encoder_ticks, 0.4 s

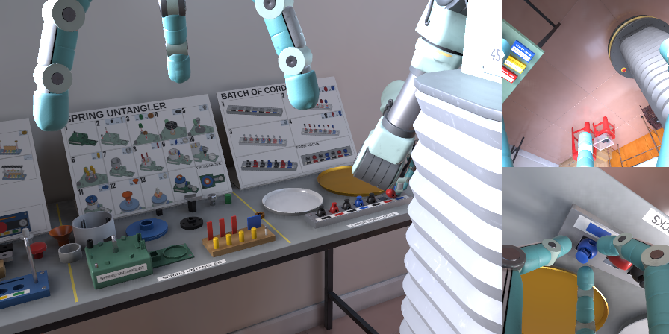R joints 20 12 114 111 33 -145 -84, 7 -545 41, 0 0 -100, 96 28 0, 31, tips 0 -24 146, 20 10 145, -21 12 147. L joints 123 37 -109 80 -105 118 -90, 538 261 497, 0 0 -100, 0 -100 0, 142, tips 0 82 147, 71 -41 147, -71 -41 147. Torso joints 471. Base. Camera 536 581 553, -12 -93 -34, -99 15 -5
2279,2186,3349,3310,2419,398,1094,31,0,-24,146,20,10,145,-21,12,147,3442,2472,806,2958,851,3393,1021,142,0,82,147,71,-41,147,-71,-41,147,471,0,0,2048

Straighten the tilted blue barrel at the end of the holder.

2267,2175,3342,3296,2420,423,1098,33,0,-24,146,22,13,148,-21,12,147,3442,2470,806,2955,851,3393,1020,142,0,82,147,71,-41,147,-71,-41,147,470,0,0,2048
